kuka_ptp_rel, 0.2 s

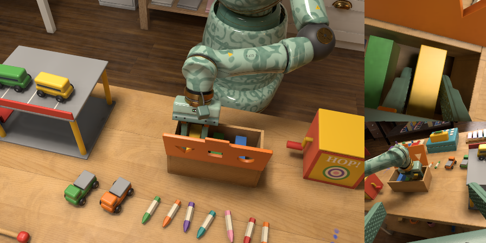R joints 131 38 -105 134 42 -29 -98, 498 49 371, 33 86 -39, 92 -39 -9, 110. L joints 41 55 -23 97 67 -101 -80, 577 481 72, 25 29 -92, 75 -66 0, 37. Torso joints 87. Camera 883 902 780, -35 -54 -77, -85 52 2

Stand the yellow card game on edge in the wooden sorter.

L: PTP_REL {A1 -0.01, A2 0.02, A3 0.01, A4 0.05, A5 0.01, A6 -0.02, A7 0.03}
L: GRIP(40.8)
